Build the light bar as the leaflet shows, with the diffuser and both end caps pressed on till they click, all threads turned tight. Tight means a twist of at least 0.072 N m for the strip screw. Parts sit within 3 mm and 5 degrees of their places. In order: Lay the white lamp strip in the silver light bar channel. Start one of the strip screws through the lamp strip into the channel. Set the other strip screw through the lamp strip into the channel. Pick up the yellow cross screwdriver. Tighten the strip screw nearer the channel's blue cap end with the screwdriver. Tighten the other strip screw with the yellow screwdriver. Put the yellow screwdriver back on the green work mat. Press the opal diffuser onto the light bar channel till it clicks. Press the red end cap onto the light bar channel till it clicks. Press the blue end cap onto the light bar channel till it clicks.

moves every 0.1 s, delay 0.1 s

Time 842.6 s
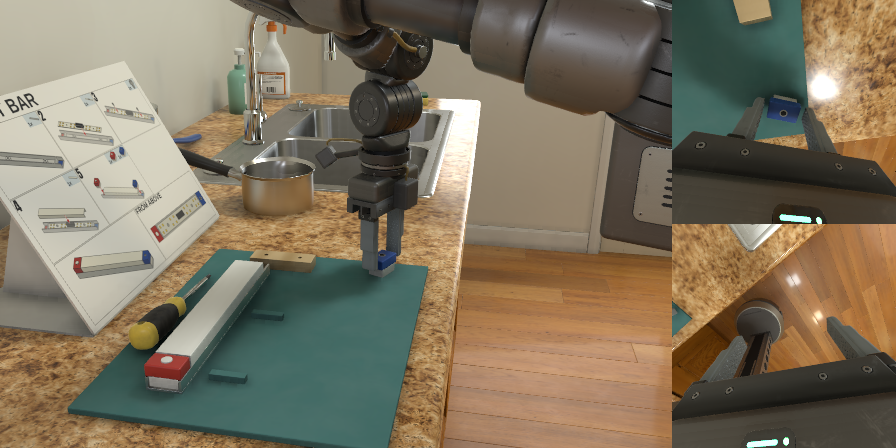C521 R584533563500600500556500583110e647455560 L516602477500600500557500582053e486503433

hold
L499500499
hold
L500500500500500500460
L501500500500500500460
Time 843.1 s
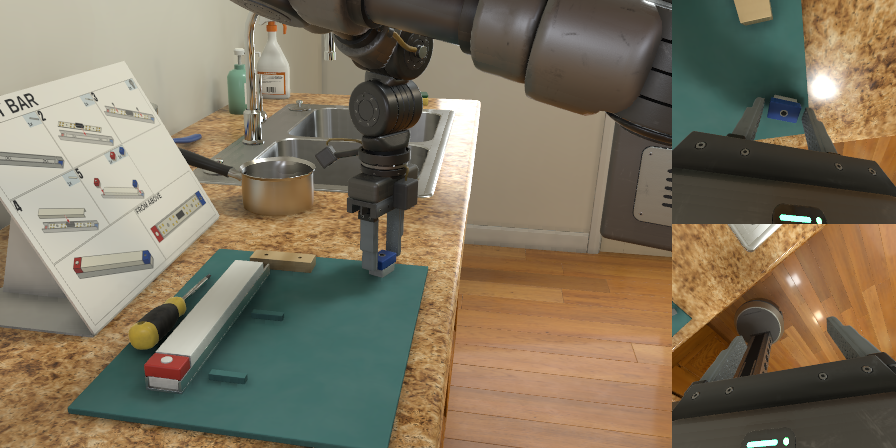C521 R584533563500600500556500583110e647455560 L516602477500600500557500582053e486503433

L501500500500500500460
L500500500500500500460
L500500500500500500490
L500500500500500500490
L500500500500500500490
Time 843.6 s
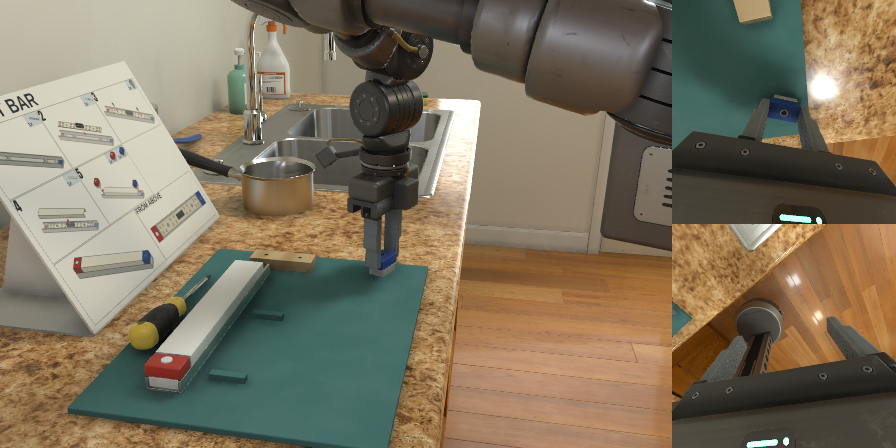C521 R584533563500600500556500583110e647455560 L516602477500600500557500582039e486503433

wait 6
L500500499
hold
hold
hold
L500491499
L497481499500502500500
L487475499500510500500
L473475497500520500500
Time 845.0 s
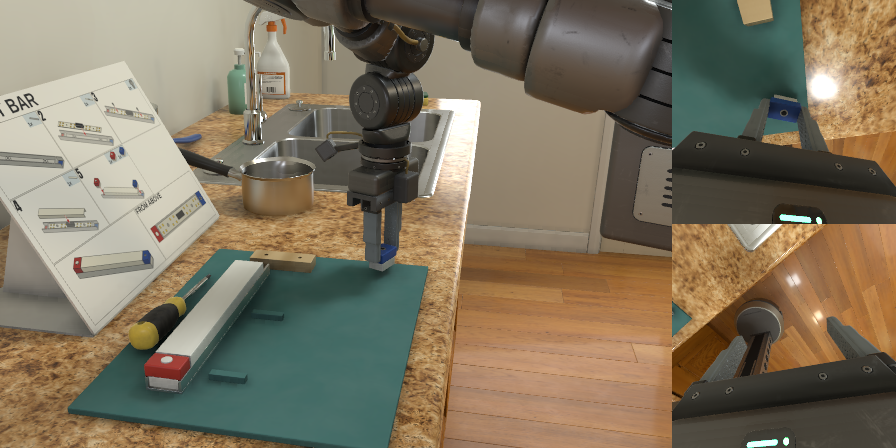C521 R584533563500600500556500583110e647455560 L516598477500600500558500581039e486500432

L457484496500532500500
L444494494500541500500e492488477
L438500494500546500500e494491481
L439500495501546500500
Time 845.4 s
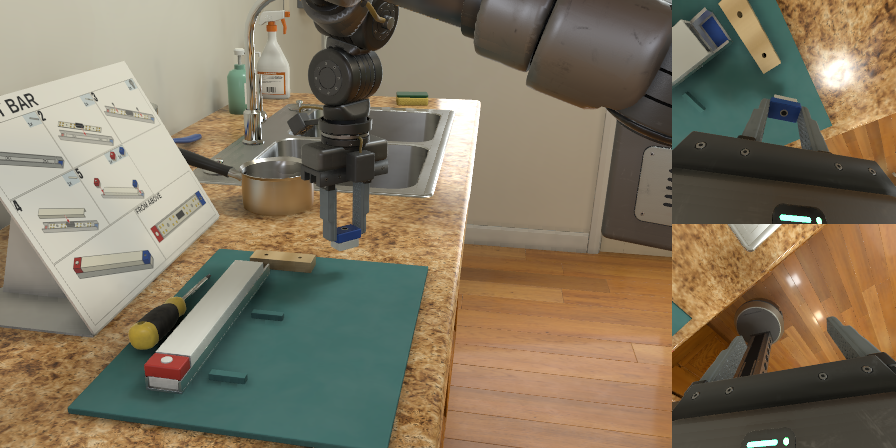C521 R584533563500600500556500583110e647455560 L500592475500600500586500550039e484494423

L444500495501543501500
L453501496500537501500
L468504497500526501500e497507498
L481506498500515501500e496510498
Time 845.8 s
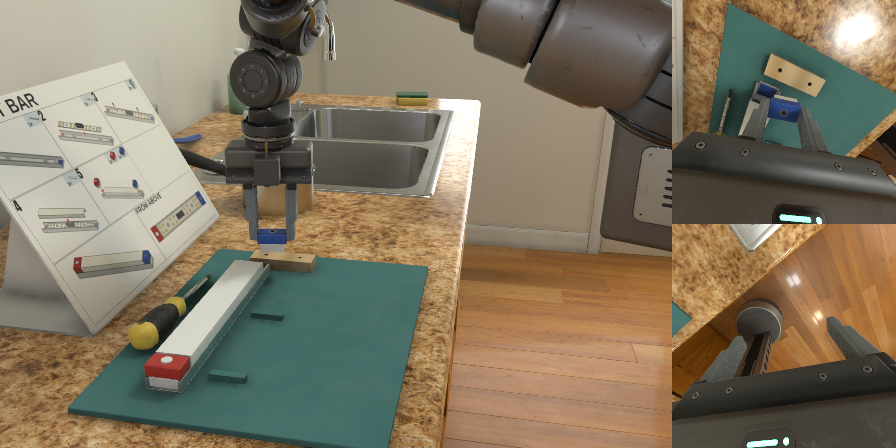C521 R584533563500600500556500583110e647455560 L476592473501600500600500492039e482492419

L492505499500507500500
hold
hold
hold
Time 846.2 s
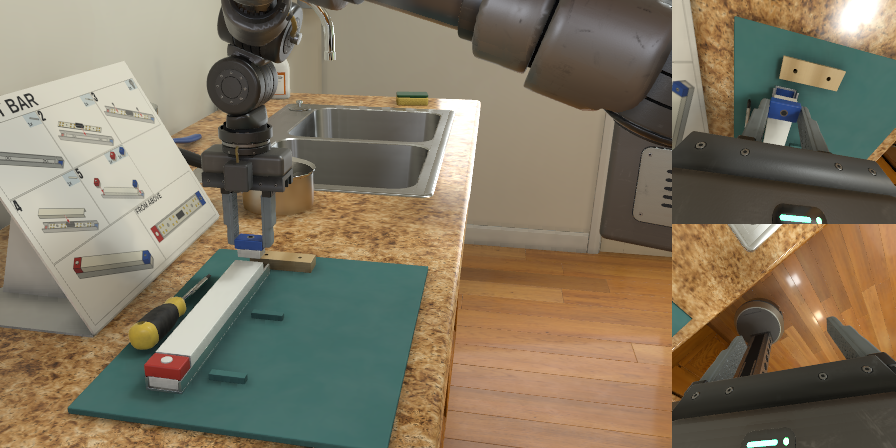C521 R584533563500600500556500583110e647455560 L471594473500600500598500478039e481495418

hold
hold
hold
L501500500
hold
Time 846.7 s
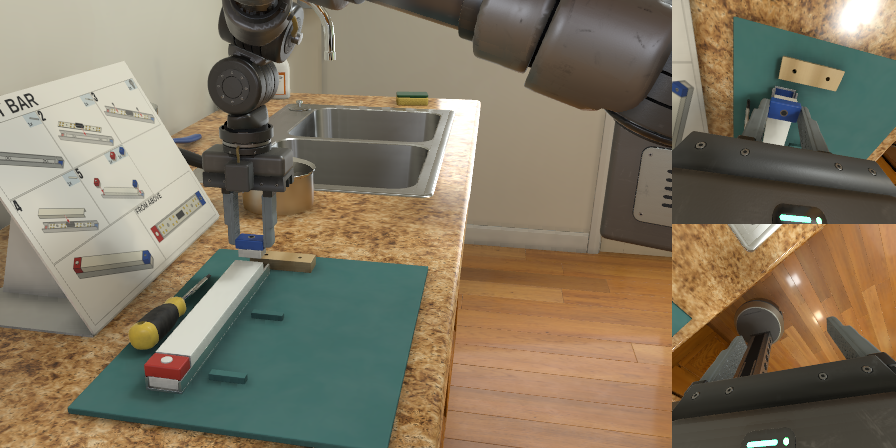C521 R584533563500600500556500583110e647455560 L471594473500600500598500478039e481495418

hold
hold
L499507500
L499513500
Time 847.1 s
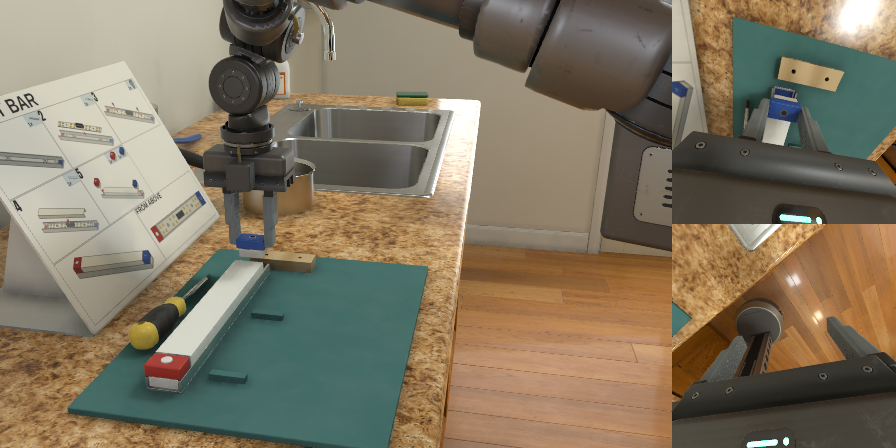C521 R584533563500600500556500583110e647455560 L472594473500600500598500478039e481495418

L500515500
L500512500
L500509500
L500507500
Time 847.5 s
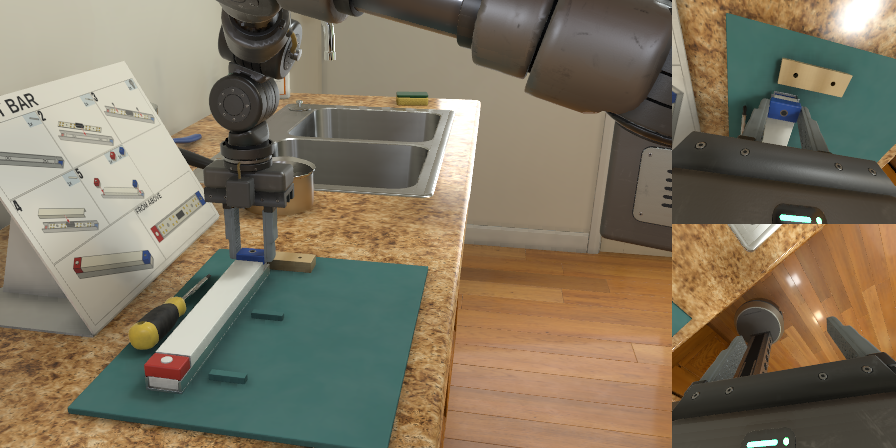C521 R584533563500600500556500583110e647455560 L471600473500600500598500478039e481499419

hold
hold
L500505500
L500509500500499500500
L500513500
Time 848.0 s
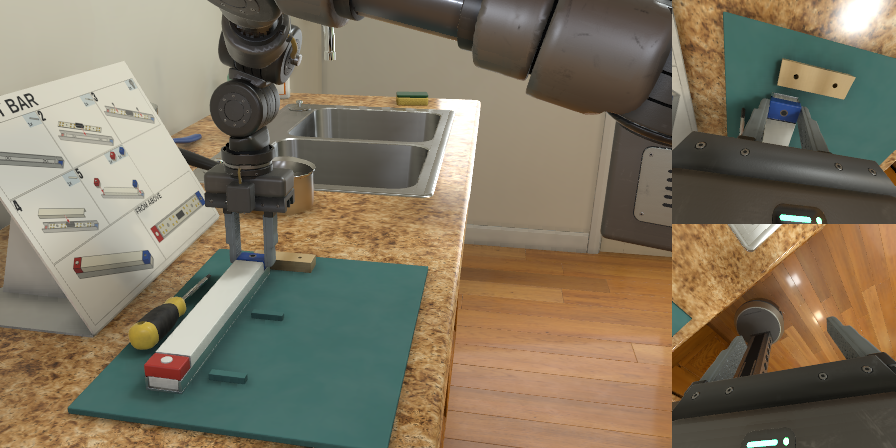C521 R584533563500600500556500583110e647455560 L471601473500600500598500478039e480500420

L500516499e497514500
L500516499e497514500
L500515499e497513499
L500509499e497509497
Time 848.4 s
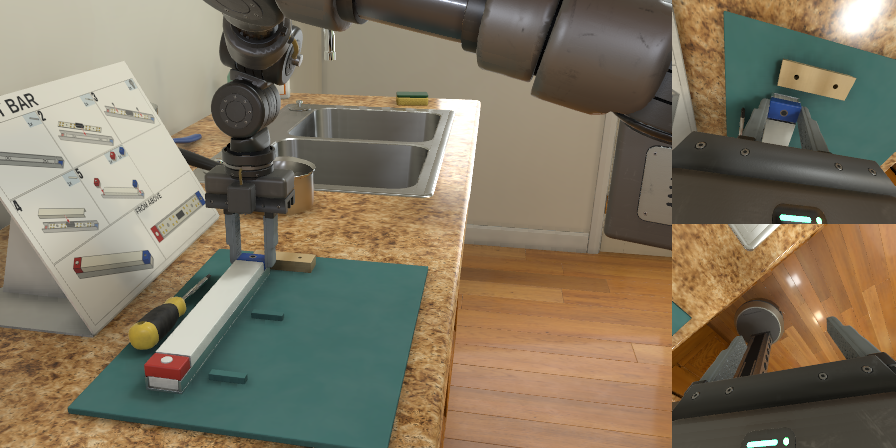C521 R585533563500600500556500583110e647455560 L471601473500600500598500479039e480502420

L500503499
L500497499
L500492499
L500491499
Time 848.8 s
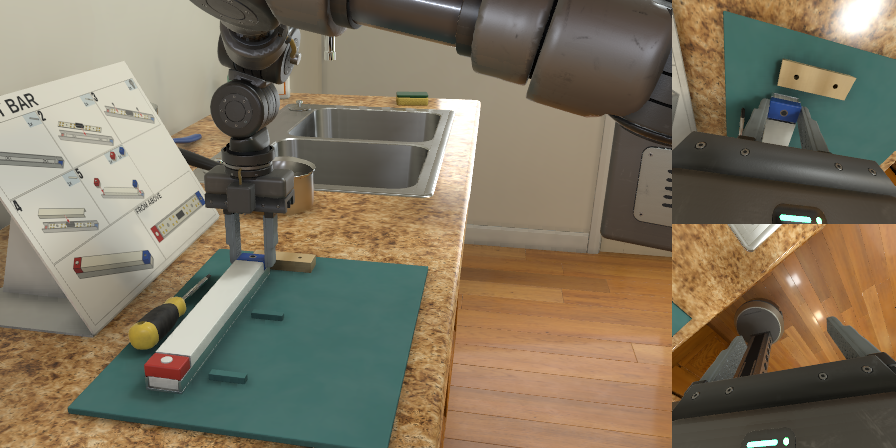C521 R584533563500600500556500583110e647455560 L471601473500600500598500479039e480502419

hold
hold
hold
hold
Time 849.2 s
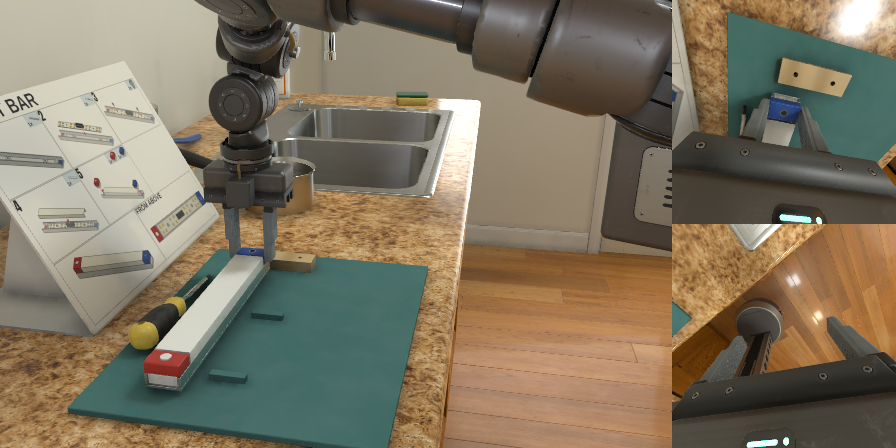C521 R584533563500600500556500583110e647455560 L471599473501600501598500479039e479501418

L500503500
L501507500
L501506499
L500503500499500500510
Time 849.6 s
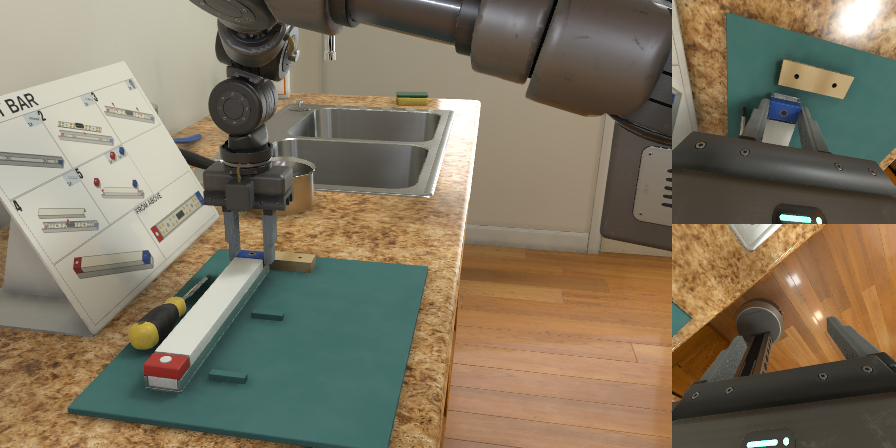C521 R584533563500600500556500583110e647455560 L471600473501600501598500479039e479502418

L500500500500500500508
hold
hold
hold
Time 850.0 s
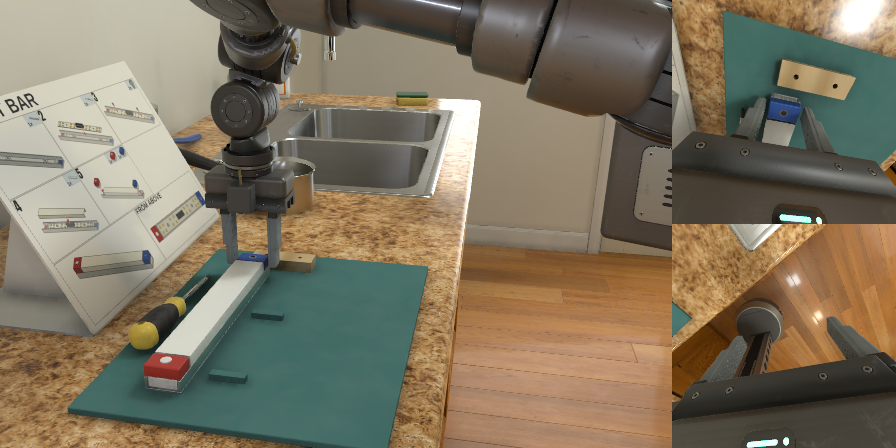C521 R584533563500600500556500583110e647455560 L471601473500600500598500479047e480502419

L500500500
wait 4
L500493500
L500485498500500500540
L498476492500500500540
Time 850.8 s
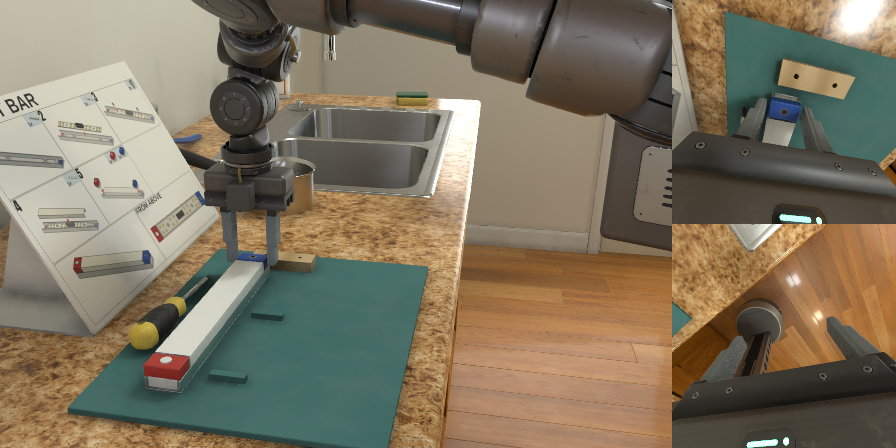C521 R584533563500600500556500583110e647455560 L471599473500600500598500479047e480502419

L497471484500500500540
L495466475500500500540
L494464469500500500540
L494468471500500500530
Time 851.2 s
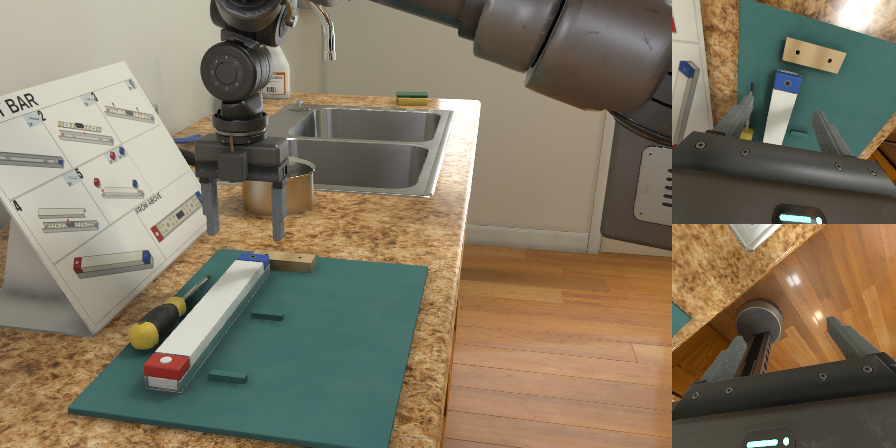C521 R584533563500600500556500583110e647455560 L470587465500600500598500479087e479494411

L495474477
L496482485
L498489491
L499495496
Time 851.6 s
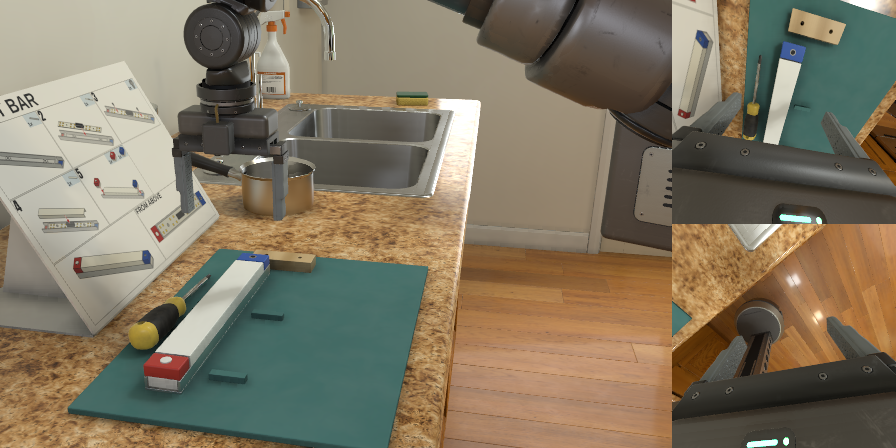C521 R584533563500600500556500583110e647455560 L468577457500600501598500479110e479486400

hold
hold
hold
hold
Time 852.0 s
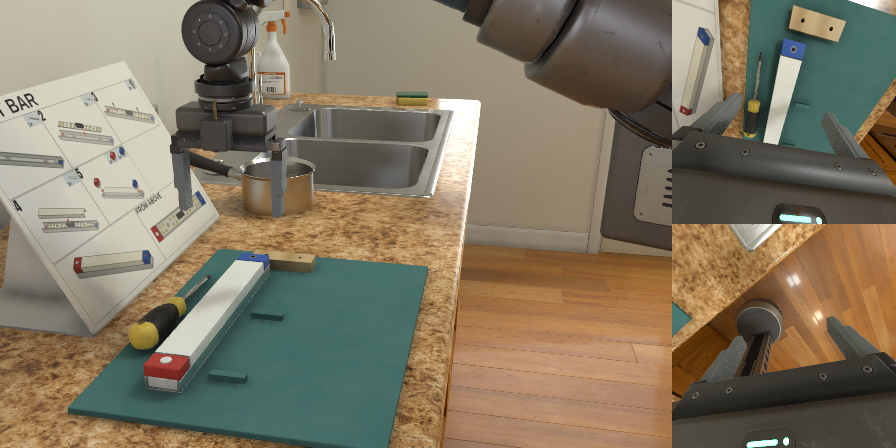C521 R584533563500600500556500583110e647455560 L468576456500600500598500479110e479485399

hold
hold
hold
hold
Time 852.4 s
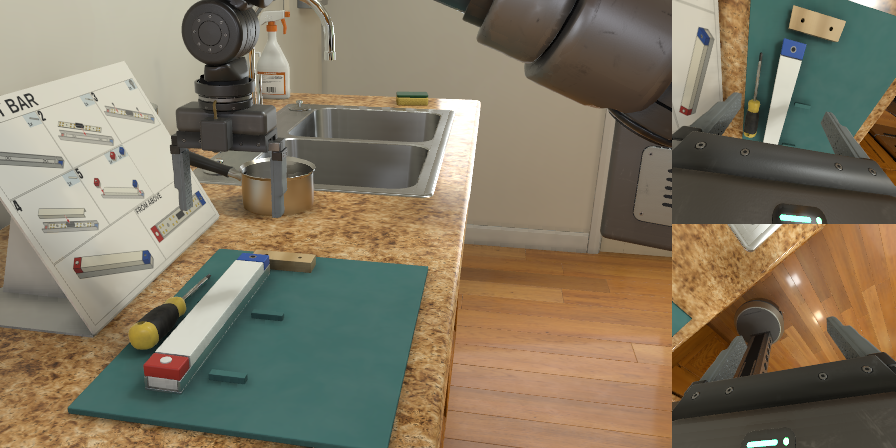C521 R584533563500600500556500583110e647455560 L468576456500600500598500479110e479485399

done
